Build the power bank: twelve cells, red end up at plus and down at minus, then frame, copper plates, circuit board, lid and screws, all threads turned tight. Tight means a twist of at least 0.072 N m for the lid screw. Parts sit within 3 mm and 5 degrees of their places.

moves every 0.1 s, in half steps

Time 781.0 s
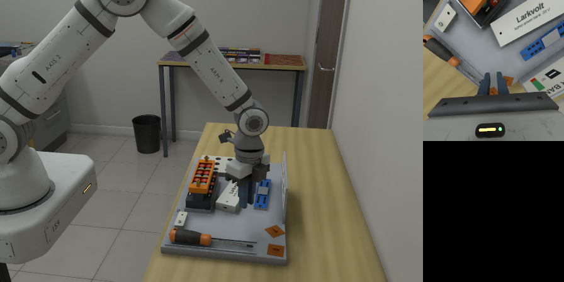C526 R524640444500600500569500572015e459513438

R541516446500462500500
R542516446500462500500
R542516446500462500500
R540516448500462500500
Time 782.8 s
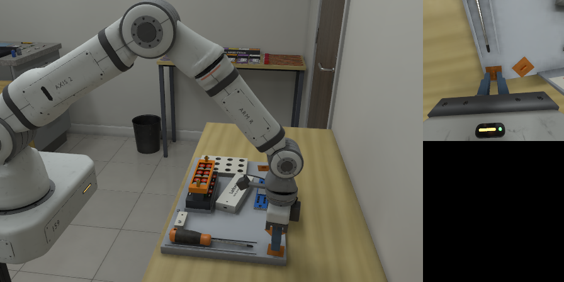C526 R539654423500600500526500597015e473530427

R502516501
R502514501
R500508500
hold
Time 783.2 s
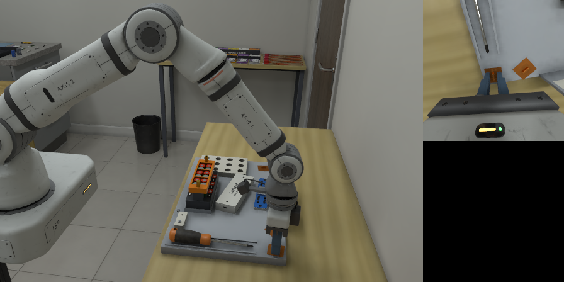C526 R539656424500600500526500597015e474532427

hold
R500498500500500500485
hold
hold
hold
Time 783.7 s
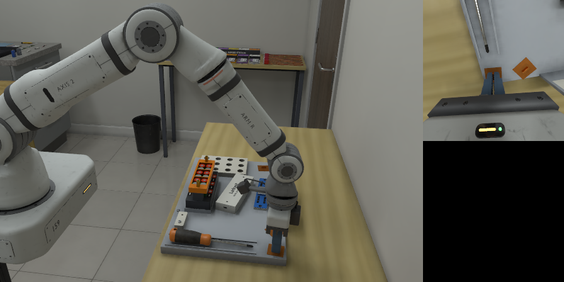C526 R540656424500600500526500597003e474532427

R497492501
R494478504500504500500
R485466514500514500500
R469464530500526500500
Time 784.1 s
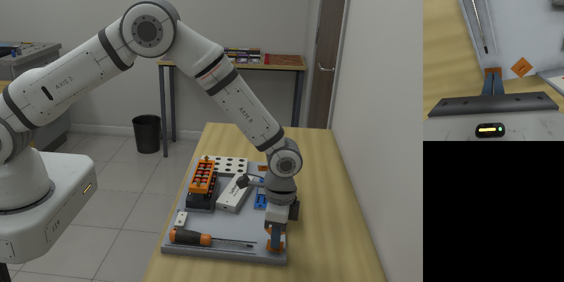C526 R538653425500600500530500595002e472529428

R460466540500534500500
R456466545500538500500
R456466545500538500500
R456466545500538500500
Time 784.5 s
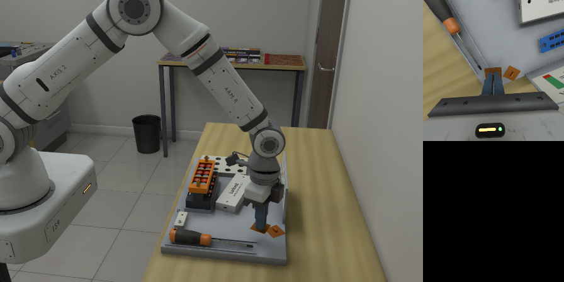C526 R530645434500600500554500584002e465520433

R456468545500540500500
R456468545500540500500
R454468544501538503500
R454466546501538503500
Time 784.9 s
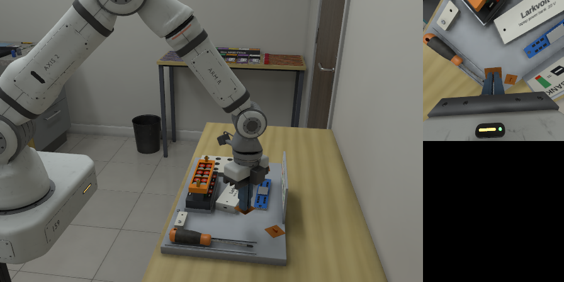C526 R520639443500600500575500566002e458512438

R456466545500540500500
R456468545500540500500
R456468545500540500500
R456468545500538500500
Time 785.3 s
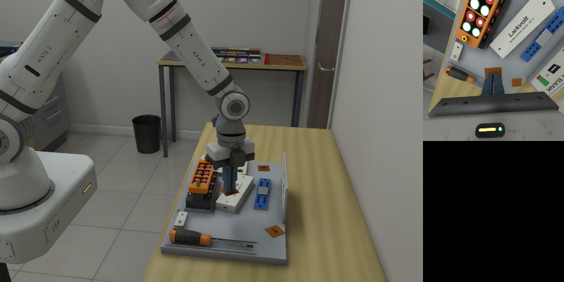C526 R511632453500600500591500541002e449505442

R456466547500538500500
R456466547500540500500
R456468545500540500500
R455468542500540500500
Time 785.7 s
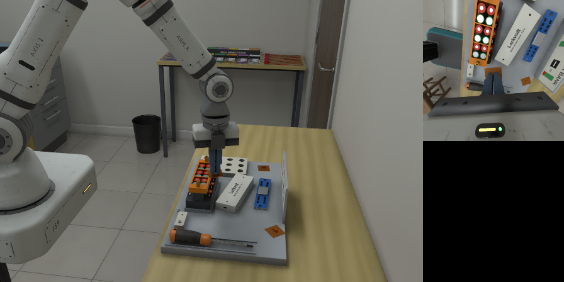C526 R502625463500600500599500514002e440499446

R457480543500538500500
R457504543502536501500
R466536535502530501500
R481562519
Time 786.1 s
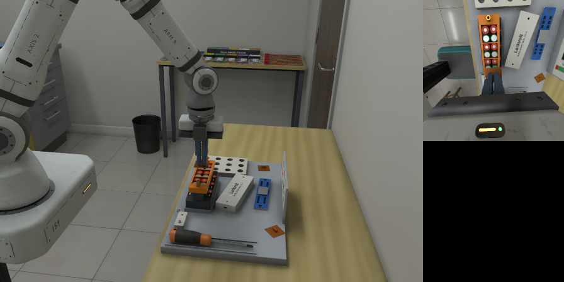C526 R493626472500600500599500488002e436498449

R494564506500506500500
R500548500
R500526500
hold
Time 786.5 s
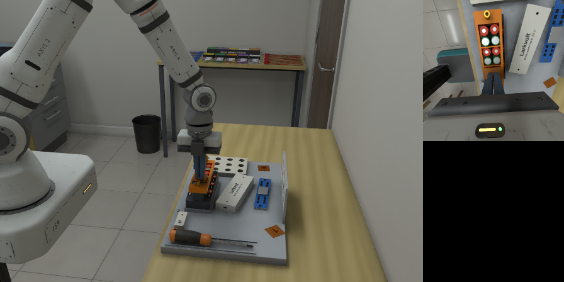C526 R493636472500600500599500485002e442502452

hold
hold
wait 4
R500502500
R500506500
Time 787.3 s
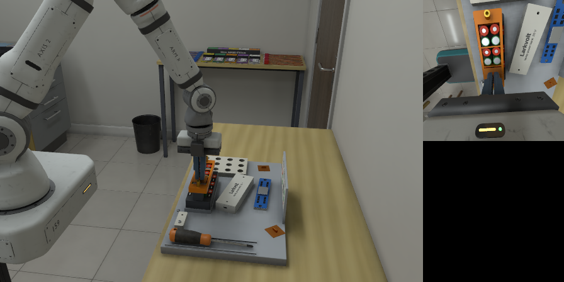C526 R493637472500600500599500485002e443502453

R500508500
R500508500
R500508500
R500508500
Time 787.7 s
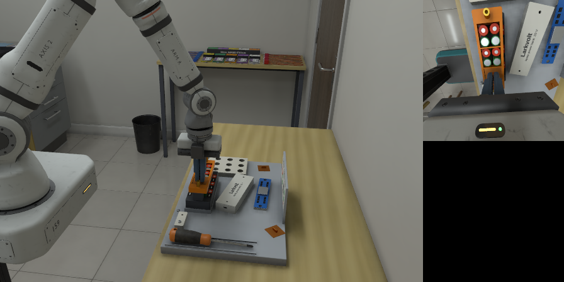C526 R493639472500600500599500485002e444503453

R500506500
hold
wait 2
R498500499499500502510
R498500499499500502508
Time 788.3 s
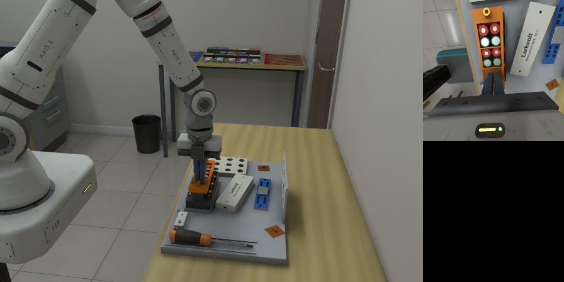C526 R493639472500600500599500485002e444504453

hold
hold
R500498500
R500486500
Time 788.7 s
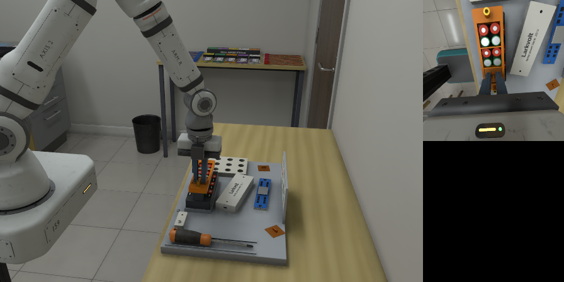C526 R492639472499600500599501486010e444504453

R506474496501498498505
R531476483506490500500
R557490466510480501500
R576510453513472504500
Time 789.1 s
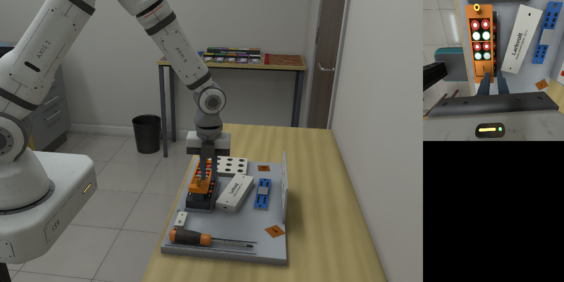C526 R501635468499600505600501495015e445503449

R583522451516470503500
R584528449516468503500
R584528447516468503500
R584528447516468503500
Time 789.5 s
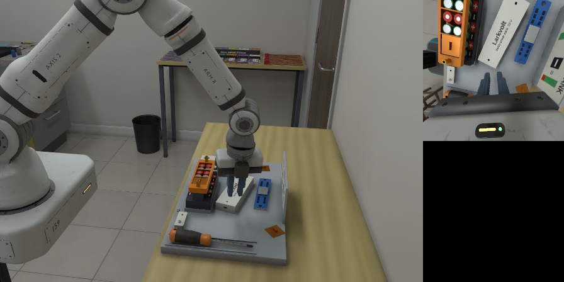C526 R518641456494599516598503518015e458513441

R586526450516468503500
R584526449516468501500
R581528451515470500500
R569530457512474502500
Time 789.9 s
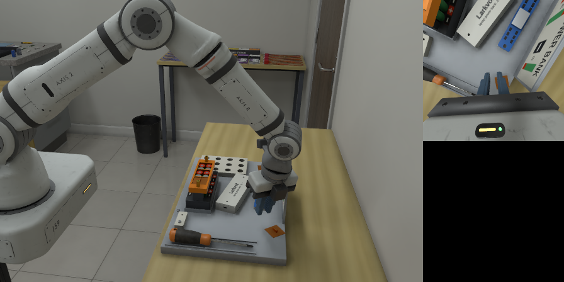C526 R536646446488596525592501540015e471527432

R552532469510480501500
R529530482
R511524493503496499500
R501514498
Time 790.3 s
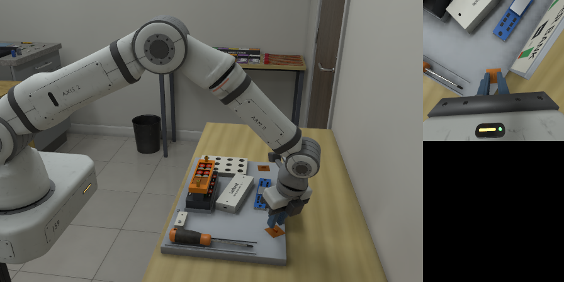C526 R541652442485595528588500547015e477538428

hold
hold
hold
hold
R500506500
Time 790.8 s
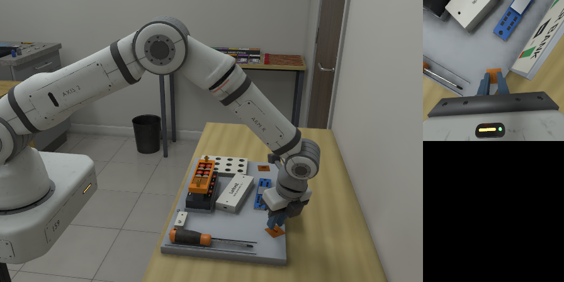C526 R541652442486595528588500547015e478538428

R500514500
R500518500
R500514500
R500508500
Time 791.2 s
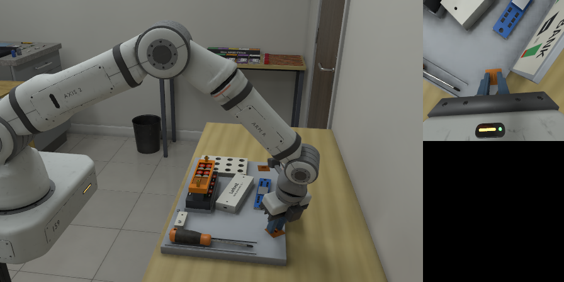C526 R541656442486595528588500547015e479540428

hold
hold
R500500500500500500484
hold
hold
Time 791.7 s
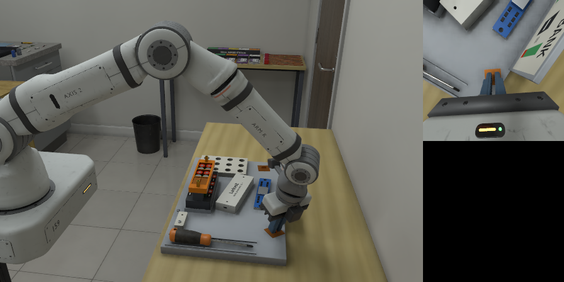C526 R541656442486595528588500547003e479540428

hold
R498498499
R497482501
R494462504498502499500
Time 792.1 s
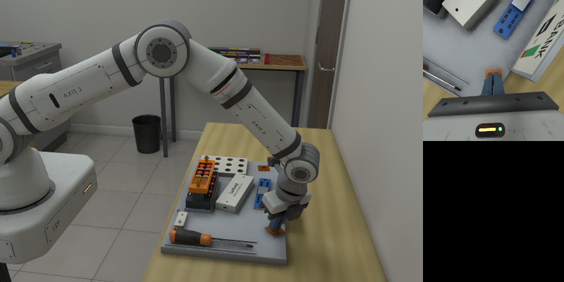C526 R541653442486595528588500547002e478539428

R482436517498508499500
R464422533500516500500
R441432552500522500500
R424454566499528502500
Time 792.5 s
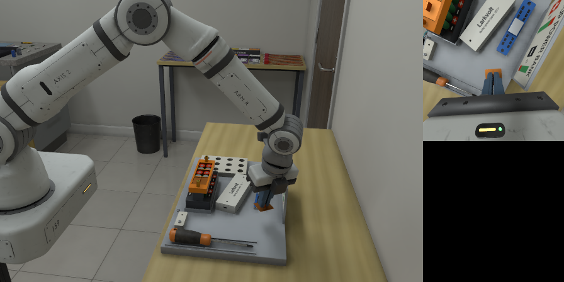C526 R532640451490595528594500535002e470525432

R418470572499532502500
R415478574502532501500
R413480573502532501500
R415480574500532500500
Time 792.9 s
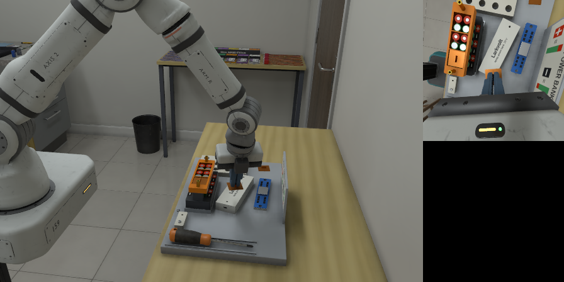C526 R514635466496595530599500512002e457512439

R415480574500532500500
R416482572500532500500
R425490564500528500500
R439500554500524500500
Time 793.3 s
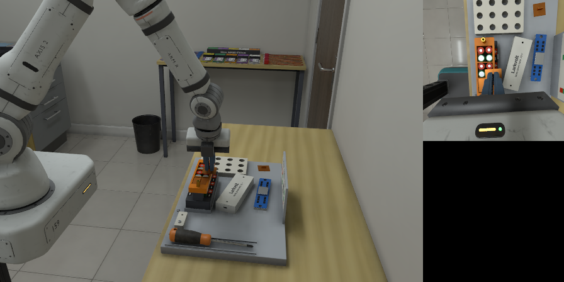C526 R498633481503595530599500490002e445502447

R464514533502514501500
R484522512
R497516501
R500506500500500500500
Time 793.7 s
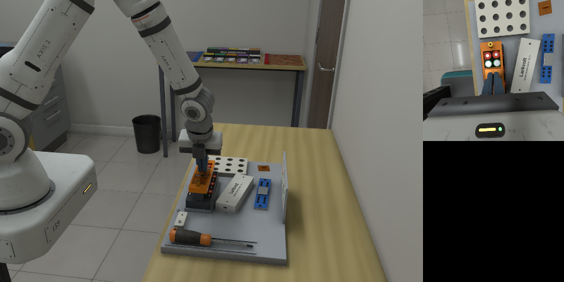C526 R494636484504595531599500486002e444503450

hold
hold
hold
hold
hold
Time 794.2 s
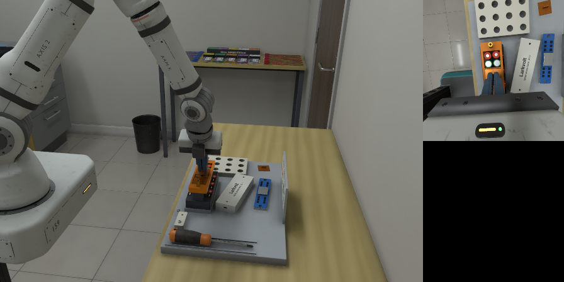C526 R494636484505595531599500486002e444503450

hold
R500502500500498500500
R499504502
R499508502
R500510500
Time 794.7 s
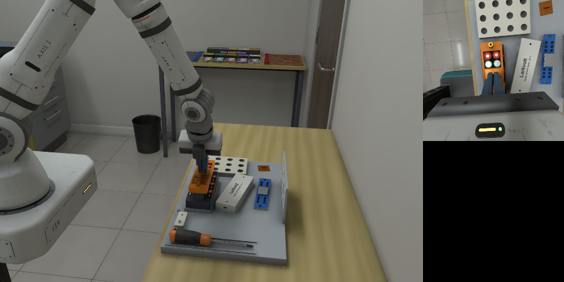C526 R494637484504595531599500486002e445503450

R500510500
R500508500
hold
hold
